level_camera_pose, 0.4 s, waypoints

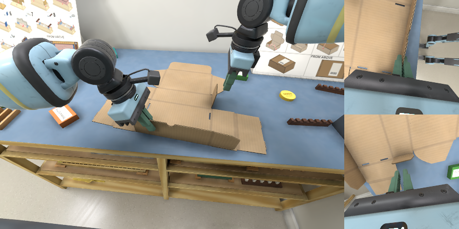R 175 292 379, -5 100 2, 24 -1 97, 10. L -59 337 253, 42 91 -6, -22 4 -97, 3. Base. Camera 1268, 0 75 66, 100 0 0
R544573345495600502524499597010 L485584313542591494478504403003 B500500500

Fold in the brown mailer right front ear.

R542569318487599506523498597027 L485584313542591494478504403000
